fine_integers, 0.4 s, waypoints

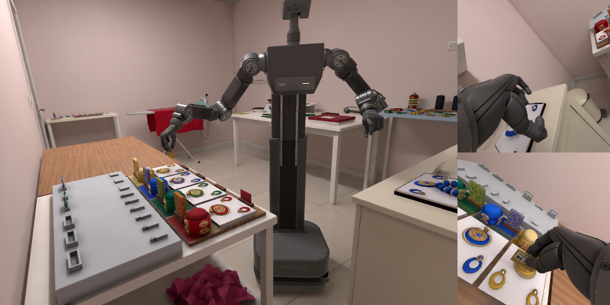R 333 -596 89, 17 7 -98, 64 -77 6, 0, tips 13 32 104, 21 43 106, 6 44 106, -9 36 47, -18 35 43. L 454 230 153, 37 -6 -93, -91 16 -37, 32, tips 13 -9 91, 13 -70 92, 6 -37 62, -8 -34 55, -18 -33 49. Base. Camera 1449 -198 378, -96 -11 -27, -10 99 -5
33347,-59586,8855,-29350,-10672,-2823,0,1254,3232,10411,2074,4332,10563,602,4375,10561,-888,3621,4673,-1850,3507,4253,45405,23038,15288,-18414,21943,-4196,3160,1305,-902,9087,1310,-6980,9169,560,-3664,6245,-813,-3360,5538,-1824,-3294,4946,0,0,0

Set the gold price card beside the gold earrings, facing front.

26925,-55860,5175,-29290,-10659,-2766,0,1370,4336,10013,1848,3709,10333,445,3773,10240,-907,3645,4664,-1817,3508,4251,45349,23071,15314,-18415,21940,-4194,3134,1297,-907,9143,1312,-6994,9172,561,-3665,6255,-817,-3413,5496,-1811,-3290,4950,-7,5,0
